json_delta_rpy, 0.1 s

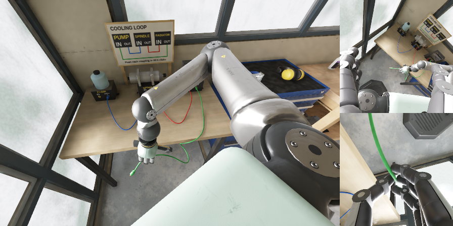R 377 -111 983, 9 10 -99, -76 66 0, 3, tips 0 -13 146, 23 -1 147, 0 8 147, -23 -4 145. L 187 229 1621, 77 -18 -61, 8 -92 38, 126, tips 0 76 145, 23 -74 147, 0 -74 147, -23 -74 147. Base. Head -36 49. Camera 115 -45 1575, 53 -39 -75, -59 -81 0

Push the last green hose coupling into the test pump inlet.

{"right": {"position": {"x": 20.9, "y": 7.8, "z": 1.4}, "rotation": {"roll": 0.6, "pitch": -0.3, "yaw": -2.7}, "grip": 0.00}}
